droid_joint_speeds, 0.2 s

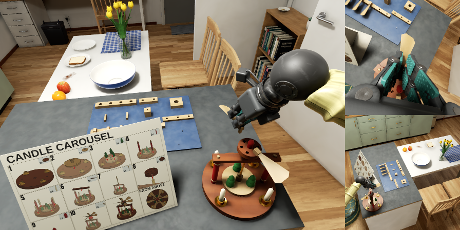R joints 154 94 37 135 81 73 -152, 566 -411 286, 48 15 -87, 29 -96 0, 11. Torso joints 742. Base. Camera 158 -214 698, 73 -3 -69, -8 -100 -4

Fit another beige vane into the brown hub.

[-0.30, 0.26, 0.29, -0.05, 0.15, 0.00, -0.75, 0.92, 0.002, 0.000, 0.000, 0.00]
